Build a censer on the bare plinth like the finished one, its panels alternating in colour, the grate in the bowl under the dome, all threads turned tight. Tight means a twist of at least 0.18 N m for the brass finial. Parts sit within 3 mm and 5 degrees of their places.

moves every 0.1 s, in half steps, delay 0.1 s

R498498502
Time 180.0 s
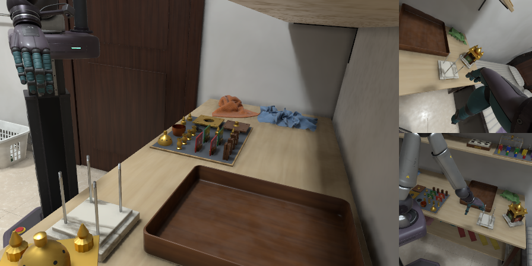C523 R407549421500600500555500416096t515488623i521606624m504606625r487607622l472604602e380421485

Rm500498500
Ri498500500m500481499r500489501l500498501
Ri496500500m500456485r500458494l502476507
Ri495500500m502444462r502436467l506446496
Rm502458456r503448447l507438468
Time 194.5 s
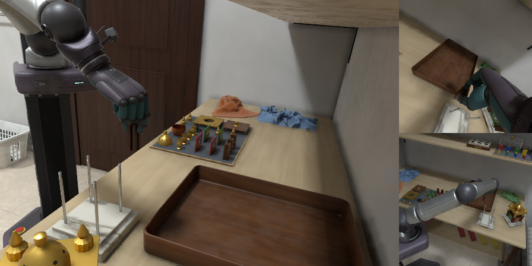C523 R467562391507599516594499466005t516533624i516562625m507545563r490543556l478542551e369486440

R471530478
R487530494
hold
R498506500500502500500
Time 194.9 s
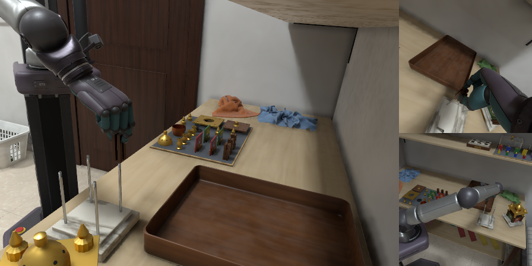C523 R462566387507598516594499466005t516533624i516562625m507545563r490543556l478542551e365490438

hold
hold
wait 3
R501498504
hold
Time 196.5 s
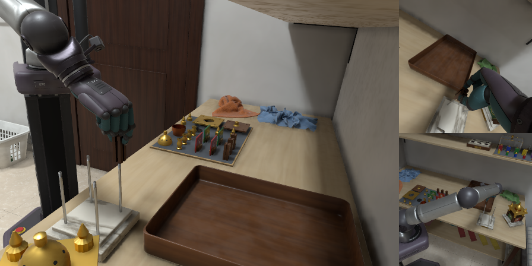C523 R462567387507599516594499466005t516533624i516562625m507545563r490543556l478542551e365490438

R497506505t501517494
R498508502
R498510500e497514492
R498510500
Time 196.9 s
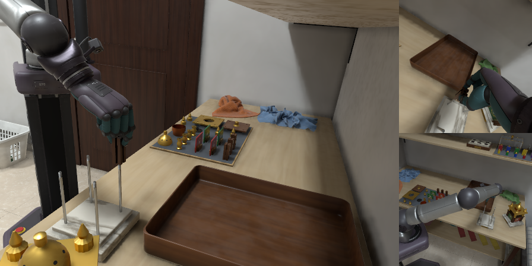C523 R462568387506599515595499468005t516533624i516562625m507545563r490543556l478542551e365491437

R498510502
R498508502
hold
hold
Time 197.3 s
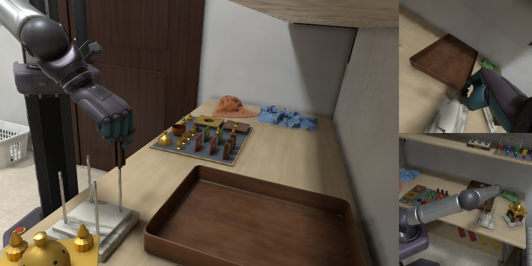C523 R462570387506599515595499468005t516533624i516562625m507545563r490543556l478542551e364492436

hold
hold
R500508502
R500520502
R498536502
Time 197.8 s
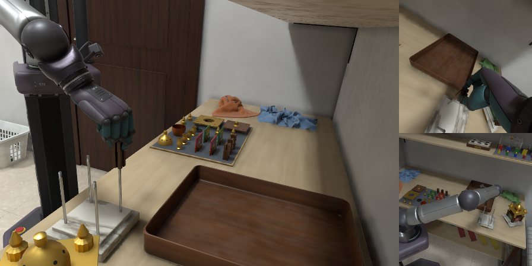C523 R462571387506599515595499468005t516533624i516562625m507545563r490543556l478542551e364492436

R498548502
R498556502
R498562502
R498564502
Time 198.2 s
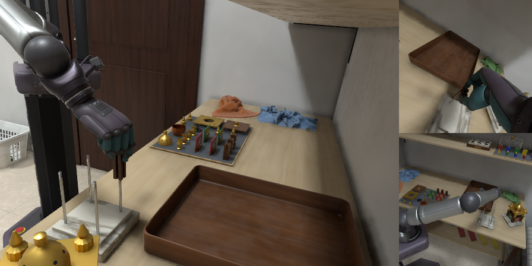C523 R462580387506599515595499468005t516533624i516562625m507545563r490543556l478542551e365497434

R498564502
R498564502
R498564500
R498562500
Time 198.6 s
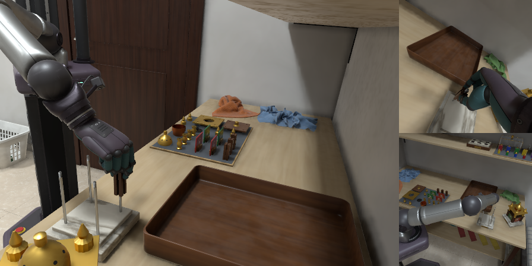C523 R462590387506599516595499468005t516533624i516562625m507545563r490543556l478542551e366502432

R498558500
R498546502
R500532502
R500518502
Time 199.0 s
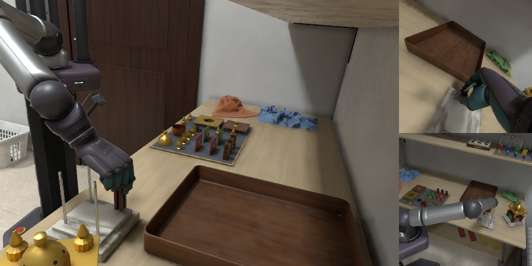C523 R462600387506599515595499468005t516533624i516562625m507545563r490543556l478542551e367509430

hold
hold
hold
Rt501512496i501488496
Rt500504499i500496499
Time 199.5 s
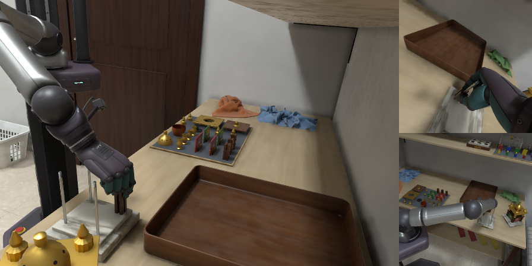C523 R462601387506599515595499468005t516533624i516562625m507545563r490543556l478542551e367509430

Rt500499500i500501500
Rt500497500i501503500
R498498502t500495500i500505500
Rt500493500i500506500m500499505r500498504l500499504
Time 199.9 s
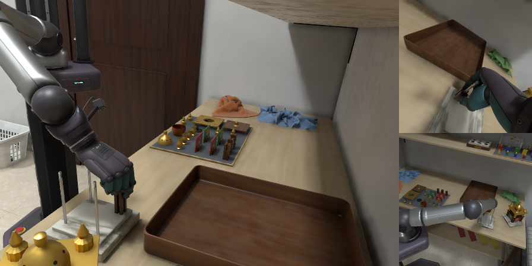C523 R462601387506599515595499468009t515530624i516564625m507545563r490543556l478542551e367509430

Rt500495500i499504500m500498507r500499504l500499503
Rt500498500m500499509r500498507l501498506
Rr500500504l500500503
Ri500499500m500500502r500500504l500500503
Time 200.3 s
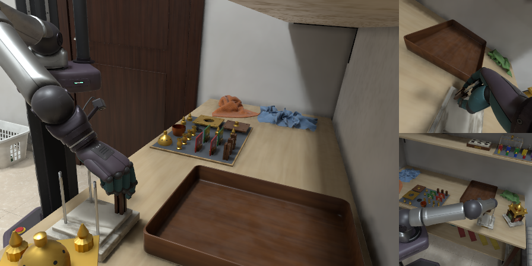C523 R462601387506599515595499468016t515525624i515569625m507543570r490541560l478540554e367509430

Rm500500502r500500502l500500502
Rr500500502
hold
Rm500501501r500500501l501500501
Rr500499501
R498486502
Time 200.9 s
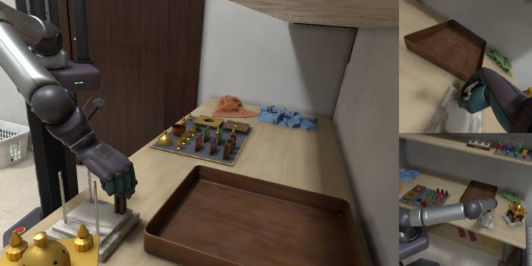C523 R462601387506599515595499468016t515525624i515568625m507544574r490541565l478540559e367509430

R498464502r500499501l500499501
R498430500
R500400500
R500376502
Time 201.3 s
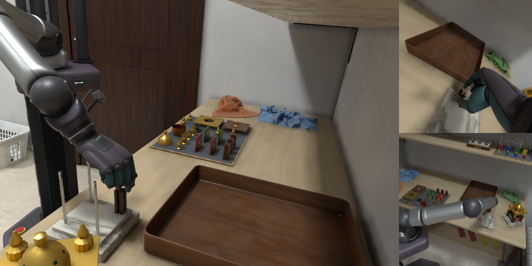C523 R462592387506599515595499468016t515525624i515568625m507544574r490540566l478539560e366504432

R501362504
R508366515e494432531
R521384535
R540422565
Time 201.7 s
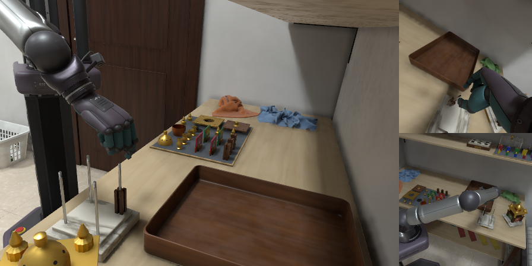C523 R463570389507599515595499468016t515525624i515568625m507544574r490540566l478539560e365492437

R558464591
R570498609
R575518616
R578526618t500499500i500501500
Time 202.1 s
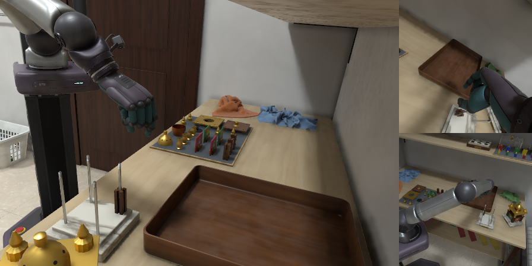C523 R474567405506599515595499468016t515525624i515568625m507544574r490540566l478539560e371484442

R576528618
R576528620502500500500
R576528620
R576528618
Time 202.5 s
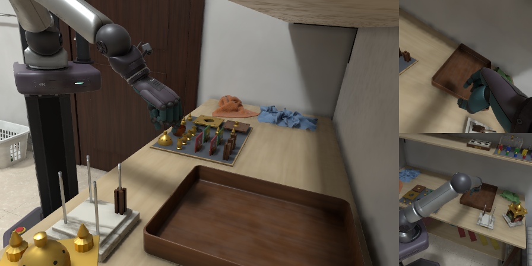C523 R485572422506599516595499468017t515524624i515569625m507544574r490540566l478539560e380480446

R576528618
R576528618
R576528618
R576526618500500500500
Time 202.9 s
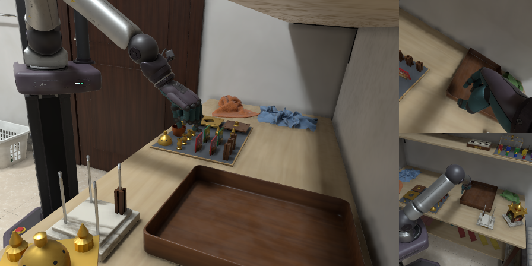C523 R498577441506598516595500468017t515524624i515569625m507544574r490540566l478539560e394477454

R574528619
R574528619
R574528619
R576528618
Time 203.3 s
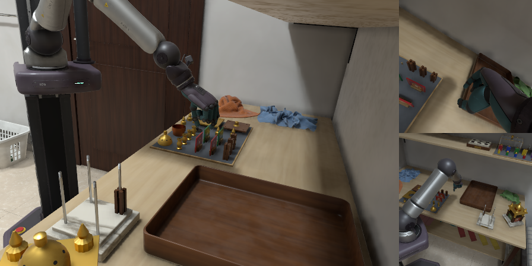C523 R512582463506598517595500468017t515524624i515569625m507544574r490540566l478539560e413477470

R575526616
R575526616
R574526619
R574528619
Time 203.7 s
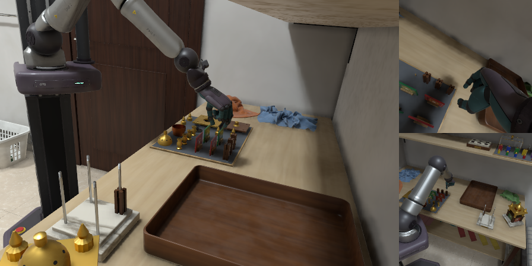C523 R525587483506598517595500468017t515524624i515569625m507544574r490540566l478539560e426481485

R576528618
R571530611e559554584
R561534598
R543540573
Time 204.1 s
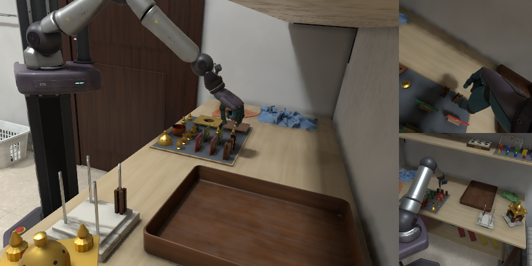C523 R536591499505598517595500468017t515524624i515569625m507544574r490540566l478539560e434487497

R524544543
R511538521500500500500
hold
R498508502
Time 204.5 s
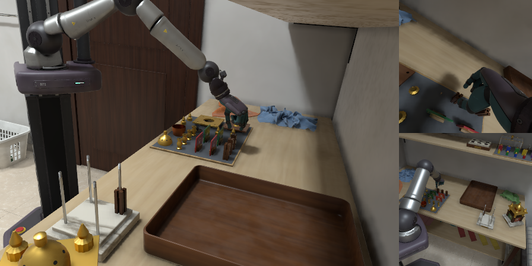C523 R541599507505598516595500468017t515524624i515569625m507544574r490540566l478539560e439494504

hold
R496500501
hold
hold
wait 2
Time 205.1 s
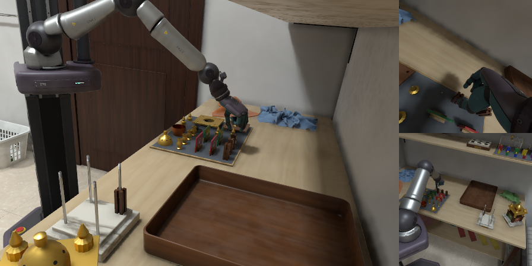C523 R541599507505598517595500468017t515524624i515569625m507544574r490540566l478539560e440495504

R496496499
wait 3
R498498500
hold
hold
R498508500
R496518501
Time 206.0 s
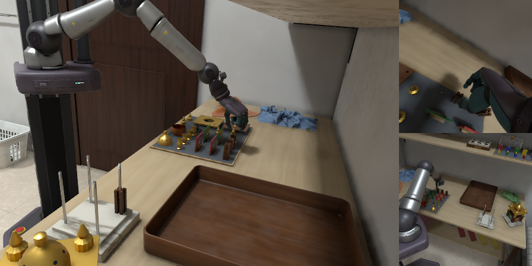C523 R541599506505598517595500468017t515524624i515569625m507544574r490540566l478539560e440495504

R496530503
R496532503
R498532500
R498528500
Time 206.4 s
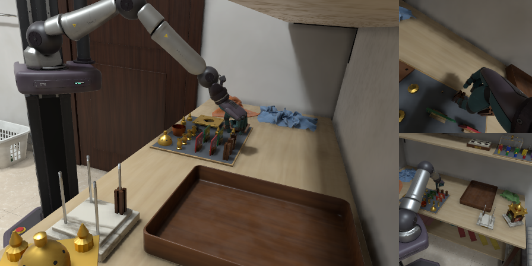C523 R541604507505598517595500468017t515524624i515569625m507544574r490540566l478539560e441499505

R498518500
R498508500
hold
hold
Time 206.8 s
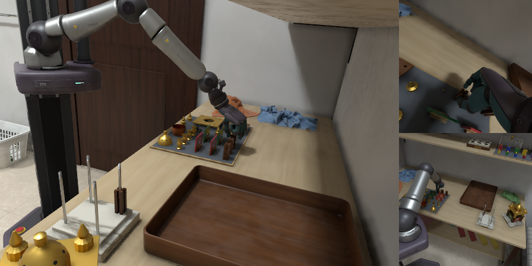C523 R541607506505598517595500468017t515524624i515569625m507544574r490540566l478539560e442500505

Rt500505500i500496500
hold
Rt500505500i500496500
Rt500505500i500496500
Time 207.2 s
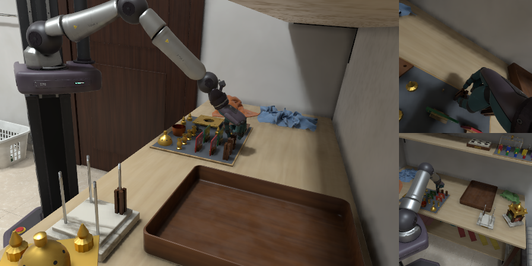C523 R541607506505598517595500468012t515528624i515566625m507544574r490540566l478539560e442501505

Ri500496500
Rt500504500i500496500
Rt500501500i500499500
Rt500507498i501494498m500500499r500500499l501500499
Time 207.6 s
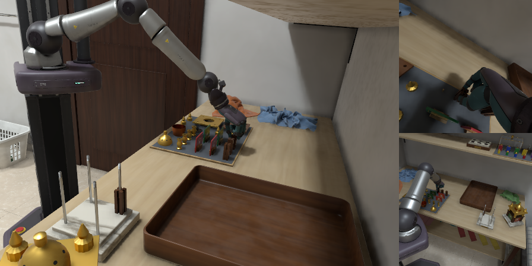C523 R541607506505598517595500468007t515531625i515563626m507544574r490540566l478539560e442500505

Rt501514496i502487496m500500497r500500497l501500497
Rt501517494i502484494
Rm500500497r500500497
Rt502517494i503484494m500500497r500500497l501501497
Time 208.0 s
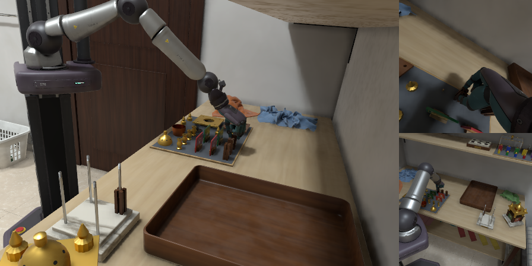C523 R541607506505598517595500468005t515533624i515562625m507544571r490540563l479539557e442501505

R496494501m500500497
R496482501i503484495m500500497r500500497
R498466500m500500497r500501497l500500498
R498456500
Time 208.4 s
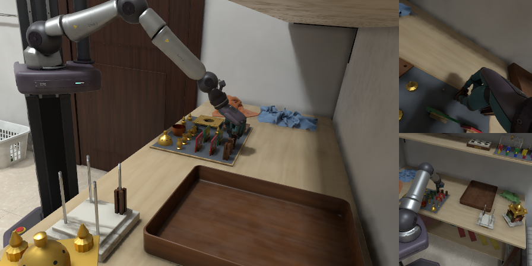C523 R541606506505598517595500468005t515533624i516562625m507544568r490540560l479540554e442499505

R498456500m500500497r500501497l500500498
R496468501
Rm500500497r500501498l500501499
hold
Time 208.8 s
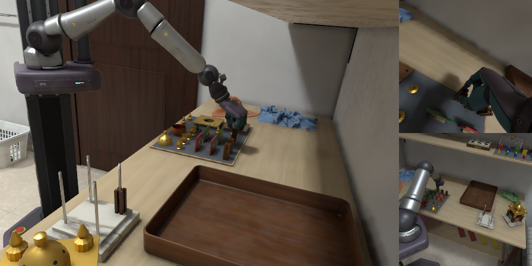C523 R541600506505598517595500468005t515533624i516562625m507544565r490541557l479540552e440496504

hold
Rt502516495m500501499r499501499l500501499
hold
R498486500
R498464500
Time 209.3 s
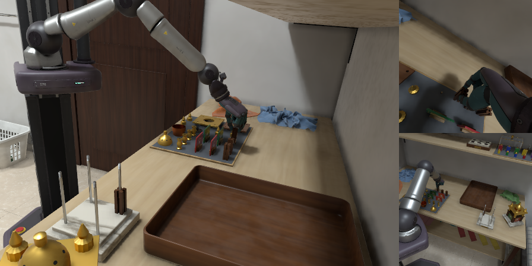C523 R541600506505598517595500468005t515533624i516562625m507545562r490542556l478541551e440495504

R496438488
R489414467
R482412434
R474428401
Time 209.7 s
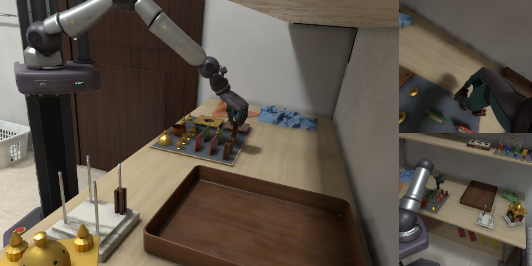C523 R541592505505598516595500468005t515533624i516562625m507545562r490542556l478541551e438491503

R466450378
R459466367500502498500
R452470363
R444472367
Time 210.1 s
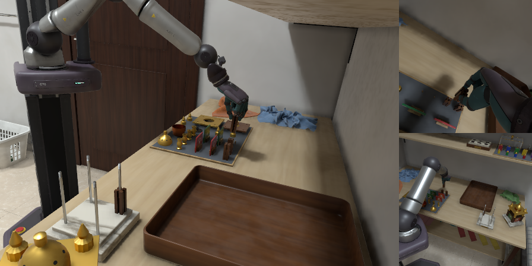C523 R536582487506598516595500468005t515533624i516562625m507545562r490542556l478541551e431485489

R438472367
R433472370
R427472373
R422472378
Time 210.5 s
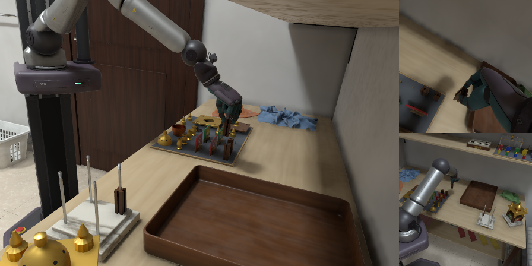C523 R526578462506598516594499467005t515533624i516562625m507545562r490542556l478541551e418482471

R414472381
R409474386
R403472391500500498500
R400474395
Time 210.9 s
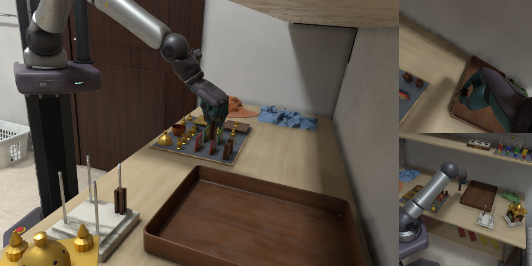C523 R512573442507598516594499467005t515533624i516562625m507545562r490542556l478541551e405480459

R394472398500502498500t503516495r500501500
R389474403500502498500
R386474407e394498453
R382476412500502498500
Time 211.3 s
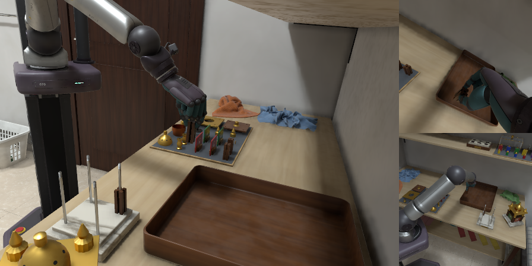C523 R495569425508598516594498466006t516533624i516562625m507545562r490543556l478541551e388478450

R379476416
R375476421499502496500
R372476426
R371476430
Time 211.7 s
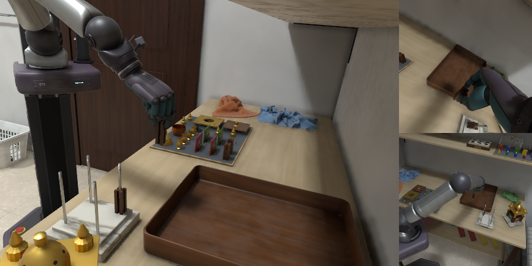C523 R478566413509598515594497466006t516533624i516562625m507545562r490543556l478541551e375478446

R369478434500500498500
R370478436
R379484443500502498500
R394494451
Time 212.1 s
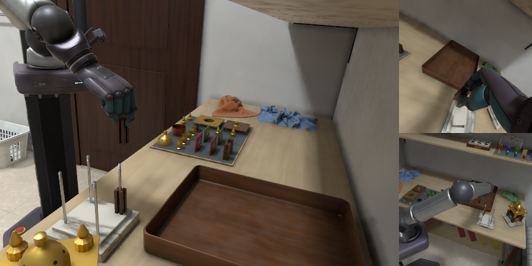C523 R454562400511598515594495465006t516533624i516562625m507545562r490543556l478541551e353479445

R420510467
R453528481
R479532493
R492524499
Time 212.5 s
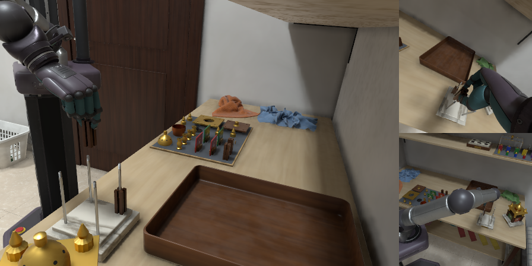C523 R443563394512598514593494465006t516533624i516562625m507545562r490543556l478541551e346480445

hold
R498502502
hold
hold
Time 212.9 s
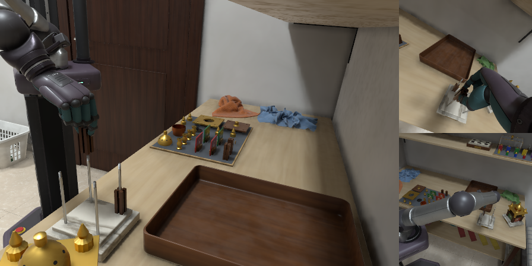C523 R442566394511598515593494465006t516533624i516562625m507545562r490543556l478541551e346482444

hold
hold
R500498502
hold
hold
R500498502
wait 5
R500500502498498500500
R500502502498496500500
R500504502498496500500
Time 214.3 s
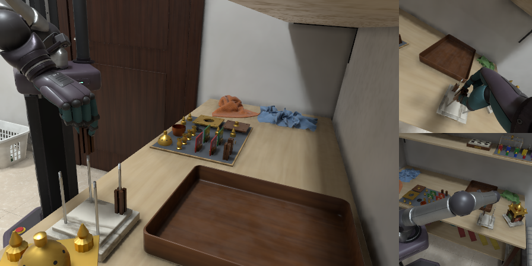C523 R442566394511598514593494465006t516533624i516562625m507545562r490543556l478541551e346482444

R500508502498496500500
R500510502
R500510502
R498510502
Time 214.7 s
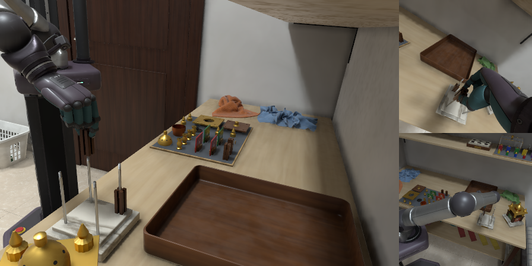C523 R442568394511599513594494467006t516533624i516562625m507545562r490543556l478541551e346483443

R498510502
R498510502
hold
hold
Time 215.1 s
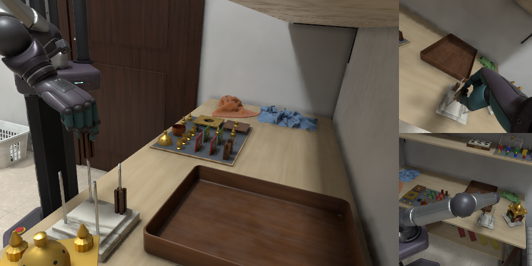C523 R442570394511599514594494467006t516533624i516562625m507545562r490543556l478541551e346484442

hold
hold
R500508502
R500520502
R498536502
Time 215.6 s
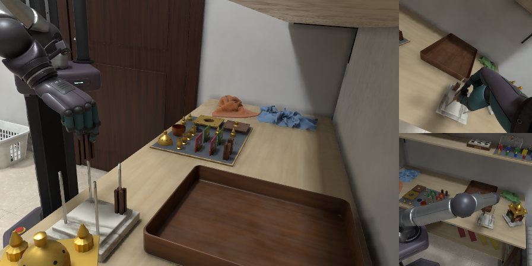C523 R442570394511599513594494467006t516533624i516562625m507545562r490543556l478541551e346484442

R498548502
R498558502
R498562502
R498564502
